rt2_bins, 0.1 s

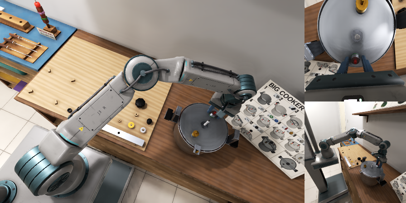R 511 -473 958, 0 0 -100, 22 97 0, 39. Base. Camera 100 -247 1626, 46 7 -88, 36 -93 11

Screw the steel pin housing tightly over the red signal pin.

0 128 128 128 128 128 170 165 128 128 128
